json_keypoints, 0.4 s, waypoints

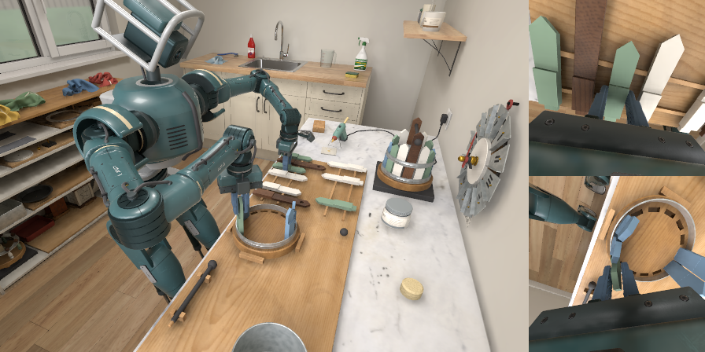R 346 -113 990, 0 0 -100, 78 62 -1, 17. L 348 320 897, 0 0 -100, 0 -100 0, 30. Base. Camera 637 -705 1501, -30 80 -53, 93 36 2
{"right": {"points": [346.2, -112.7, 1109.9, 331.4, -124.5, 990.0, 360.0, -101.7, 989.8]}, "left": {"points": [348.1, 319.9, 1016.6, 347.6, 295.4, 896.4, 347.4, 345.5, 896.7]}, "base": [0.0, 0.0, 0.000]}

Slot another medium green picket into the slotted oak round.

{"right": {"points": [362.8, -105.2, 1189.5, 349.3, -108.0, 1068.2, 379.5, -76.0, 1072.1]}, "left": {"points": [351.5, 311.4, 1097.8, 354.3, 285.0, 978.9, 358.3, 325.9, 977.1]}, "base": [-0.5, 0.1, 0.000]}
